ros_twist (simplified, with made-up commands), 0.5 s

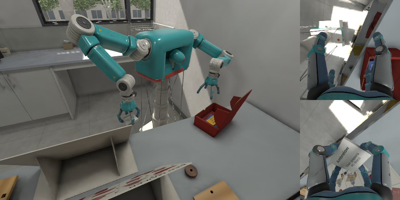R 199 -495 127, 0 -2 -100, 96 -28 1, 69, tips 0 -42 123, 41 0 123, 0 40 123, -41 0 123. L 359 98 115, 0 1 -100, 74 68 1, 126, tips 0 73 123, 73 0 123, 0 -73 123, -73 0 123. Base. Camera 676 -798 630, -59 57 -57, 69 72 0

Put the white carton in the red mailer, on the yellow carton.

right_twist: {linear: {x: 0.035, y: 0.046, z: -0.001}, angular: {x: 0.00, y: 0.00, z: 0.14}}
right_gripper: {position: 0.054}
right_thumb: {thumb_x: 0.000, thumb_y: 0.000, thumb_z: 0.000}
right_index: {index_x: 0.000, index_y: 0.002, index_z: 0.000}
right_middle: {middle_x: 0.000, middle_y: 0.000, middle_z: 0.000}
right_ring: {ring_x: 0.000, ring_y: 0.000, ring_z: 0.000}
left_twist: {linear: {x: 0.001, y: 0.000, z: 0.000}, angular: {x: 0.00, y: 0.00, z: 0.00}}
left_gripper: {position: 0.126}
left_thumb: {thumb_x: 0.000, thumb_y: 0.000, thumb_z: 0.000}
left_index: {index_x: 0.000, index_y: 0.000, index_z: 0.000}
left_middle: {middle_x: 0.000, middle_y: 0.000, middle_z: 0.000}
left_ring: {ring_x: 0.000, ring_y: 0.000, ring_z: 0.000}
cmd_vel: {linear: {x: 0.006, y: 0.000}, angular: {z: 0.006}}
